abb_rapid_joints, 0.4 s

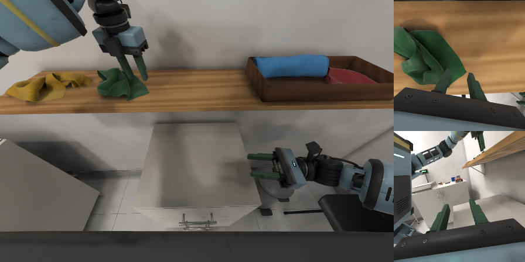R joints 90 75 -100 118 8 44 -131, 373 -171 954, 8 100 2, 100 -8 0, 46. L joints 129 30 -80 77 94 -103 35, 590 187 1128, 12 -3 -99, -22 -97 0, 39. Torso joints 419. Base. Head 0 49. Camera 186 0 1324, 66 0 -75, 0 -100 0
T_ROB_R: MoveAbsJ [90.4,75.1,-100.4,118.3,8.5,44.2,-130.8], vmax, fine, tool0;
T_ROB_R: g_MoveTo 46.2;
T_ROB_L: MoveAbsJ [129.5,30.0,-80.4,76.7,94.3,-102.8,35.0], vmax, fine, tool0;
T_ROB_L: g_MoveTo 39.2;
Set_torso [419.1];
Set_base [0.0,0.0,0.0];
Set_head [0.1,48.8];

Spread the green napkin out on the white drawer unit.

T_ROB_R: MoveAbsJ [90.4,75.1,-100.4,118.3,8.4,44.2,-130.8], vmax, fine, tool0;
T_ROB_L: MoveAbsJ [126.3,32.2,-80.7,80.5,92.7,-100.2,34.9], vmax, fine, tool0;
T_ROB_L: g_MoveTo 36.2;
Set_base [-0.2,0.0,0.0];
Set_head [0.1,48.7];
